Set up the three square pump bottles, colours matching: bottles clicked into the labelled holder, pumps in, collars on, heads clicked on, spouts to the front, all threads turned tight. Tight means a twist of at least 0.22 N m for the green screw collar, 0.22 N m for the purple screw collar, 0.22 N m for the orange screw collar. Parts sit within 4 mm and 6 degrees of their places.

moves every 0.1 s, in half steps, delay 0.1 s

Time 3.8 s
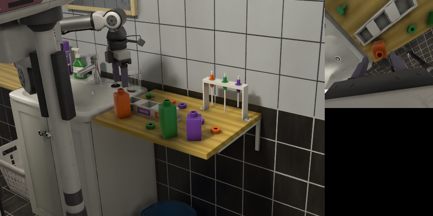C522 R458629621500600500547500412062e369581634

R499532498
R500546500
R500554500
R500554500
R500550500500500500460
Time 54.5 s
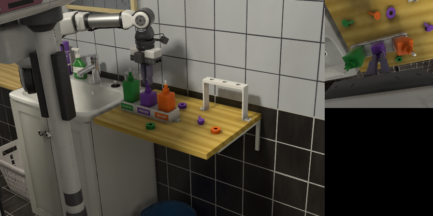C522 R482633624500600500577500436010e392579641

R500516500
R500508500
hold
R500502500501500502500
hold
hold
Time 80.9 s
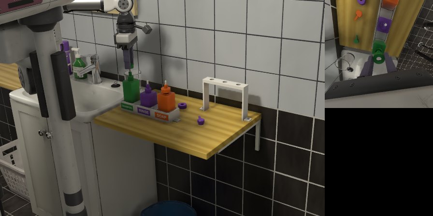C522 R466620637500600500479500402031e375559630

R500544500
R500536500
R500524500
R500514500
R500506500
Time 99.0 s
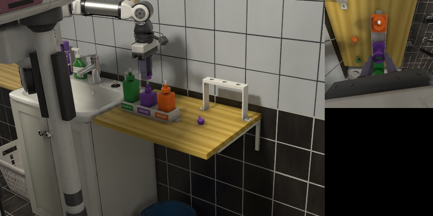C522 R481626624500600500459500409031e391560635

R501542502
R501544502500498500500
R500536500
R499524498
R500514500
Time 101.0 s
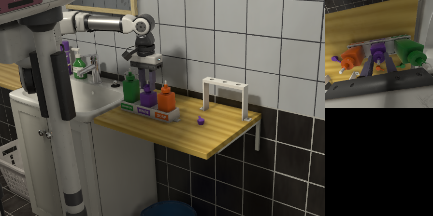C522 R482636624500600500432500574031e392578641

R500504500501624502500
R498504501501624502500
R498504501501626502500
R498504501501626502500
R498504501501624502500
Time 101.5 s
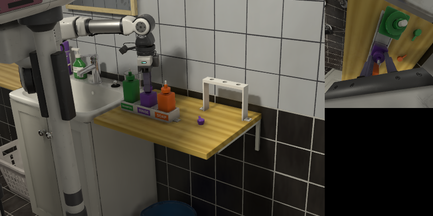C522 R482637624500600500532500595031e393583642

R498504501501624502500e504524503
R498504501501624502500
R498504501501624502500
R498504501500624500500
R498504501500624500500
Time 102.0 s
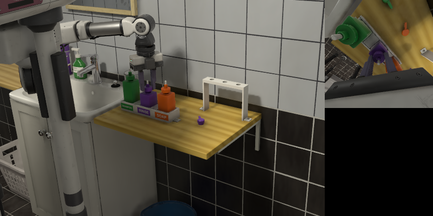C522 R482637624500600500598500518031e393588642

R498504501500624500500
R498504501500624500500
R498504501500624500500
R498504501500624500500
R498504501500624500500
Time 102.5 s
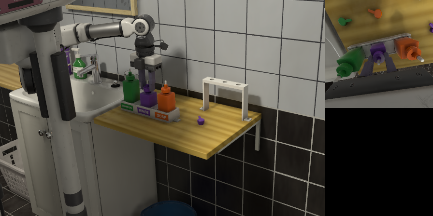C522 R482637624501600500563500423031e393591642

R498504501500620500500e498522501
R498504501500600500500
R498504501500574500510
R498504501500542500509
hold
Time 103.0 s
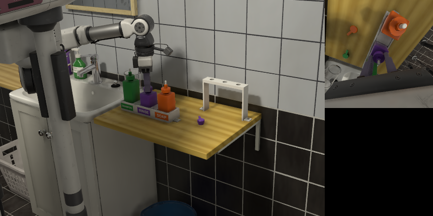C522 R482637624501600500494500400039e393594642

hold
R500498500500498500500
R500498500500482500500
R501500502500460500500
R500500500500428500500
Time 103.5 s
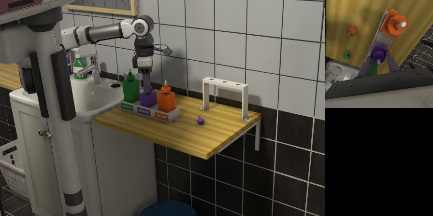C522 R482637624501600500500500400040e393594642

R500500500500402500500
R500500500500388500500
R500500500500382500500e500490500
R500500500500380500500
R500500500500378500500
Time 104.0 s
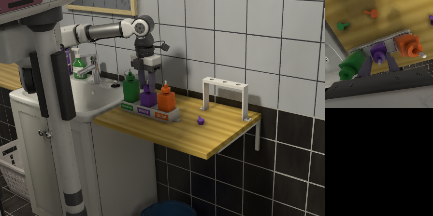C522 R482637624500600500584500445040e393590642

R501500502500380500500
R501500502500380500500e502488499
R500500500500380500500
R499500498502378499500
R500500500502378499500e497488499
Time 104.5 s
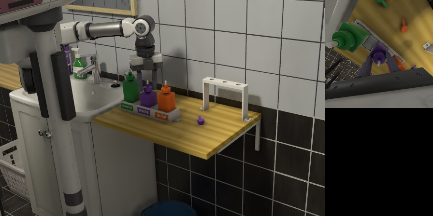C522 R482637624500600500593500535040e393588642

R500500500500380500500
R500500500500380500500
R500498500500380500500
R499500498500380500500
R500500500500380500500e499488498
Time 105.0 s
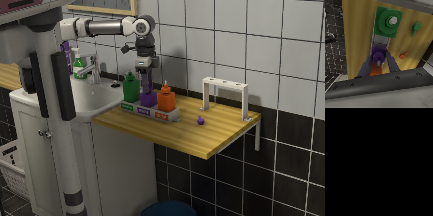C522 R482637624499600500506500600040e393582642

R500500500502380499500
R502500499502380499500
R500500500500378500500
R500500500500378500500
R500500500500380500500
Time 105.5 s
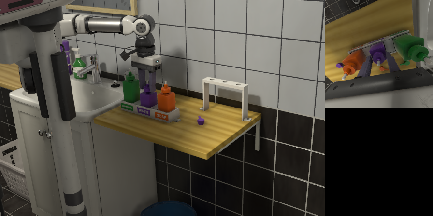C522 R482637624499600499422500563040e392579641

R502500499502380499500e500478496
R500500500500380500500
R500500500500380500500
R500500500500382500500
R502500499502388499460
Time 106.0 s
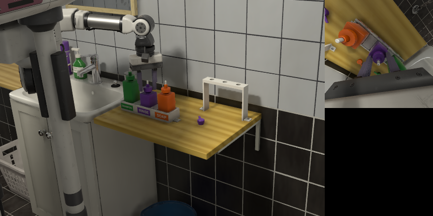C522 R482637624500600499411500455040e392571639

R500500500500410500500e502482495
R500500500500438500500
R500500500500468500500
hold
hold
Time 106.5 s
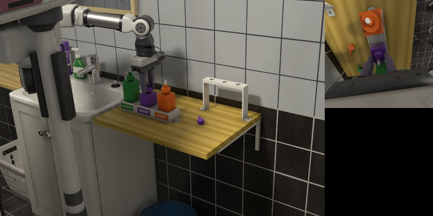C522 R482637624500600499441500419031e392567638

hold
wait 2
R500500500500522500500
R500500500500548500500
R500500500500580500500
R500500500500604500500
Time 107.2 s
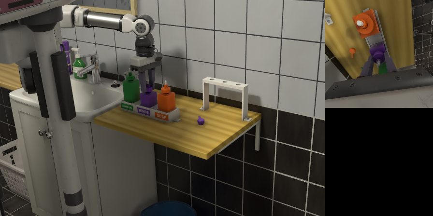C522 R482637624500600499420500440031e392569639

R500500500500616500500
R500500500500620500500
R500500500500620500500e502534508
R500500500500620500500
R498500501498620501500
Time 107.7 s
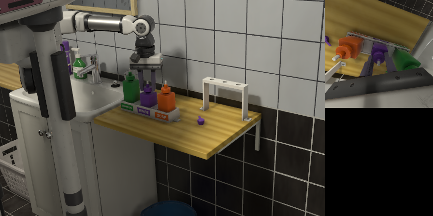C522 R482637624500600500407500537031e392577641

R498500501498622501500
R498500501500620500500
R498500501500620500500
R498500501499620503500
R498500501499620503500
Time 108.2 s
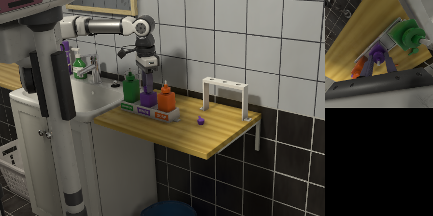C522 R482638624500600500486500599031e392582642

R498500501501620502500e502526504
R498500501501620502500
R498500501499620503500
R498500501501620502500
R498500501501620502500
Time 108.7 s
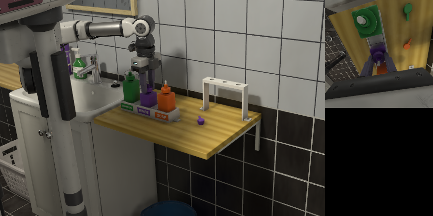C522 R482638624500600500578500562031e393587642

R499500503501620502500
R499500503501620502500
R499500503501620502500
R499500503501620502500
R499500503501616502500
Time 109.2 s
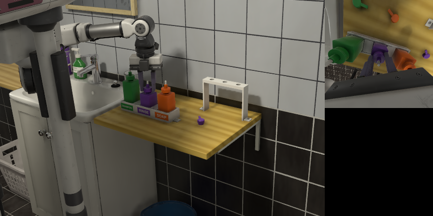C522 R482638624501600500593500464031e393590642

R499500503500604500500e504516500
R499500503500592500500
R499500503501582502500
R498500501500578500500
R500500500500578500500
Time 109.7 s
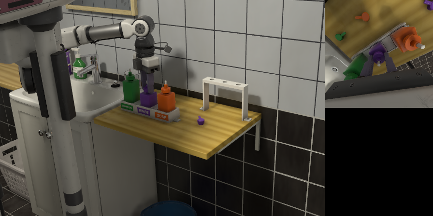C522 R482638624501600500546500411031e393592642

R500500500500480500500
hold
hold
hold
hold
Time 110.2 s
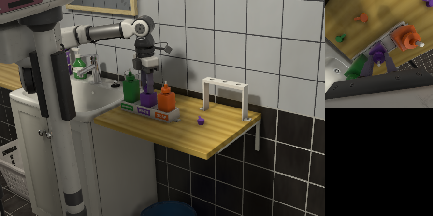C522 R482638624501600500547500412031e393592642

R500500500500498500515
hold
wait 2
R500500500500498500500
hold
R500496500
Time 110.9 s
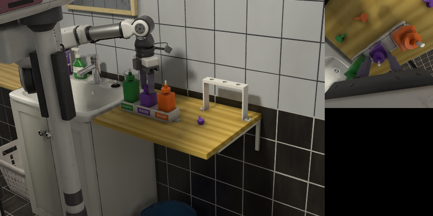C522 R482638624501600500548500412046e393592642

R500486500500496500500e502482499
R503474501500490500500e497464499
R508464507500480500500e505450497
R516468515500466500492e514456498
R533484527500448500500
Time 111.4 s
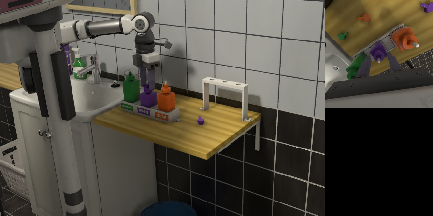C522 R483632625501600500556500417046e394584642

R547508539500434500500
R563536554500422500500
R570558560500420500500
R566568555500428500500
R554566543500442500500
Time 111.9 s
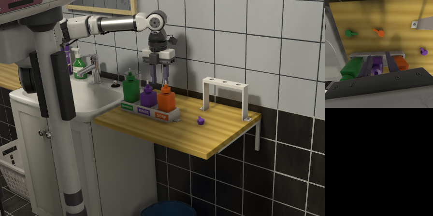C522 R497639636500600500594500465038e407585643

R537556531502458499500
R523544520502476499500
R511530508502490499500
R503518501
hold
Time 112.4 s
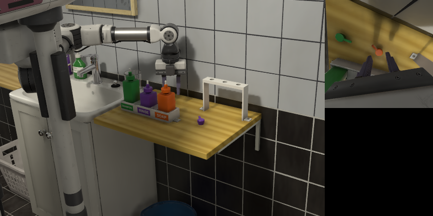C522 R504651642500600500600500491038e413590643

hold
hold
R500512500499500498500
R500524500
R500536500
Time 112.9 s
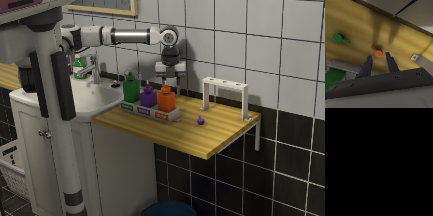C522 R504652642501600500600499490038e412590643

R500538500500500500462
R499530498
R500514500
hold
hold
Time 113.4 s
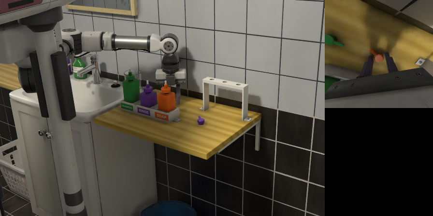C522 R504659642501600500600499491024e412594644

hold
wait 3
R498490496500492500500
R498478492500482500500
R497456484500462500500
R495440471500444500500
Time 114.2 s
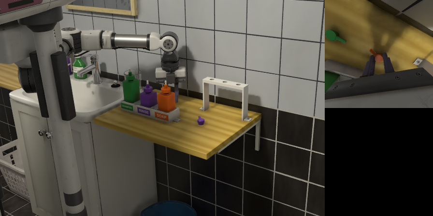C522 R503655640501600500600499503023e412591644

R493422457500420500500e495462498
R492412446500404500500e496458497
R491406438500394500500e497446495
R489406434498390501500
R488410433498390501500
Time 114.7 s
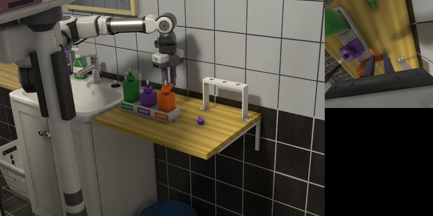C522 R501633627501600501566499575023e411579642

R488414433500392500500
R490432436500404500500
R491452444500420500500
R494478459498442501500
R496496473500462500500
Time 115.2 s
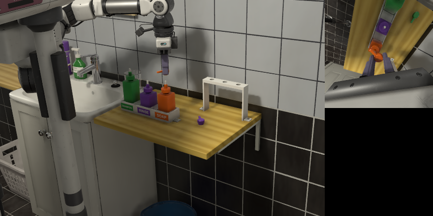C522 R498618613500600501500499600023e411566639

R497510488500482500500
R498514496500494500500
hold
hold
hold
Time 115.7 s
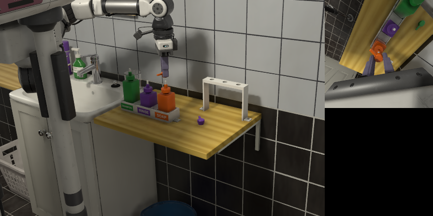C522 R498620611500600501488499599023e411564639

R502508499
R502516499500496500500
R502522499499480498500
R500522500499464498500
R500518500500458500500
R500512500500464500500
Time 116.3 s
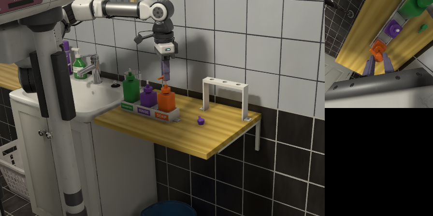C522 R498623611501600500475500597023e411565639

R500512500500478500500
hold
hold
hold
R500518500
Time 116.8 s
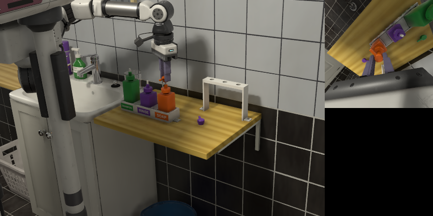C522 R498624611501600501459499591023e411563638

R499528498
R499532498
R500530500
R500534500
R500536500
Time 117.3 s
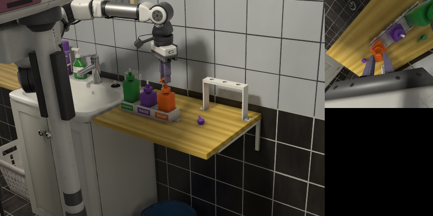C522 R498625611501600501459499591023e411564639

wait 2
R500528500
R499518498
R499508498
R499500498
R501498497
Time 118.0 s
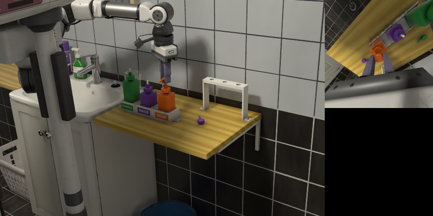C522 R498625611501600501459499591023e411564638

hold
hold
R501498497498500501515
hold
hold
hold
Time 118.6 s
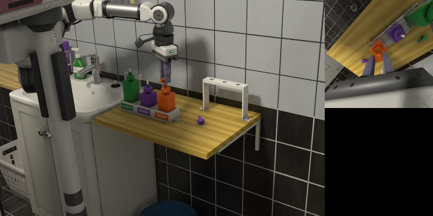C522 R498625611500600500459500591025e411564638

hold
hold
R501494502
R500484500
R502474499500504500500
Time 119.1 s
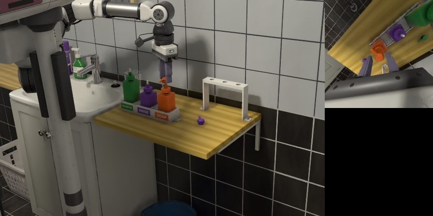C522 R498623611500600500459500591038e411563638

R507470497500512500500
R519476489500530500500
R535490481500550500500
R550518474500572500500
R563548466500592500500
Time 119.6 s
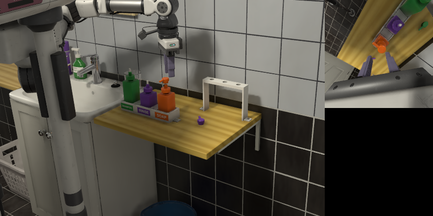C522 R503619608500600500483500599038e415563638

R572572461500606500500
R576584460500610500500
R571590462500604500500
R562588466500592500500
R547578473499572498500
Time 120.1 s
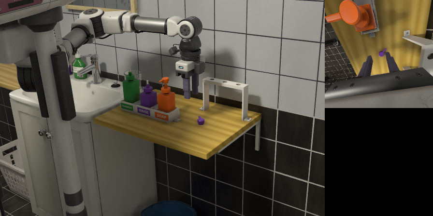C522 R522640597499600500572500570038e440579637

R533562482499550498500
R518544491500528500500
R509528496
R502516499
hold
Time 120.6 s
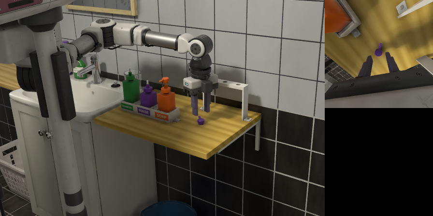C522 R527651595499600500586500551038e445585635

hold
hold
R497512499499500498500
R497524499
R497536499
R500538500500500500462
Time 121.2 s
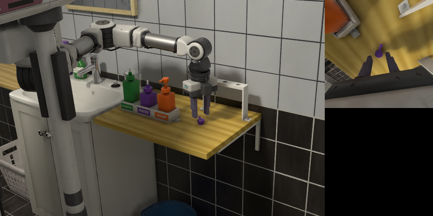C522 R526654595500600499586500551038e445588636

R500528500
R500514500
hold
hold
hold
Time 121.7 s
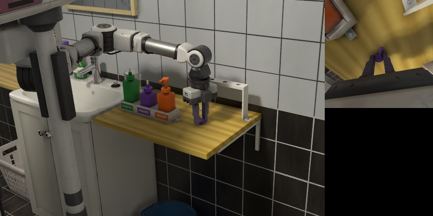C522 R526659595500600499586500551023e445590636

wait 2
R499488503502494499500
R495472504502486499500
R486444509500466500500e483476506
R476420514498446501500e471466509
R463398524500424500500
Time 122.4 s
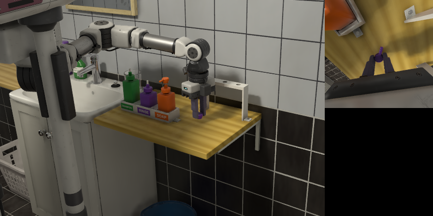C522 R524649596501600500573500568023e442585637

R453388531500408500500
R446384535500398500500
R438390538498394501500
R428406545501392502500
R418426552500390500500
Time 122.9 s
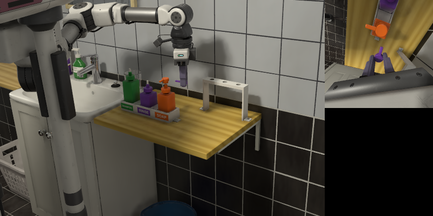C522 R512624604501600500505500600023e428571638

R405454561500390500500
R398478566498392501500e382484498
R404502563499404503500e395516503
R419518554501420502500e411520500
R443530538501444502500
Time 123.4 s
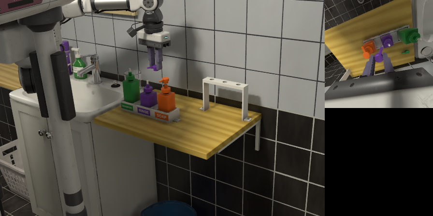C522 R487617621500600501421500561023e397564638

R464534522500466500500
R483530510500484500500
R495522504
hold
hold
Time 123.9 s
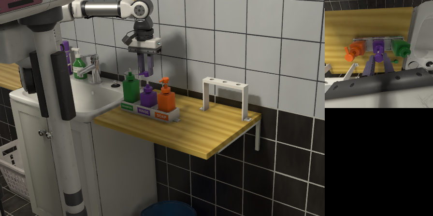C522 R482623624500600501412500547023e392566638

R500500500
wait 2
R500506500
R502514499500496500500
R502520499500482500500
R502522499500468500500
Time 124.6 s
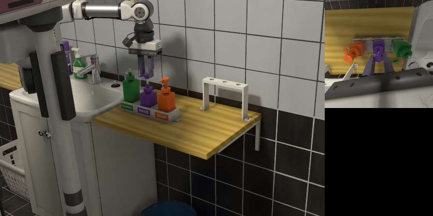C522 R482625624500600501411500546023e392566638

R500518500500464500500
R500512500500470500500
R500512500500482500500
hold
hold
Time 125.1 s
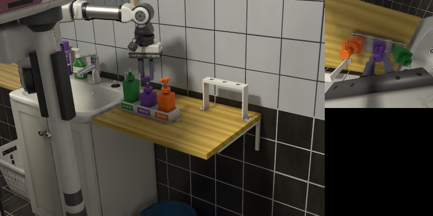C522 R482627624500600501403500523023e392565638

R500508500
hold
R500512500
R500522500
R500528500
R500528500
R500530500
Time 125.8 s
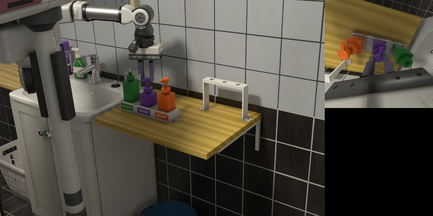C522 R482628624500600501403500523023e392565638

R500534500
R500536500
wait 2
R500526500
R500518500
R500508500
R500500500
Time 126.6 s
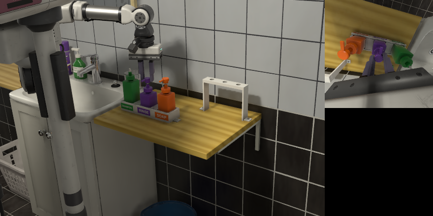C522 R482628624500600501403500523023e392565638

R500498500
hold
hold
R502498499499500498515
hold
R500498500500500500500
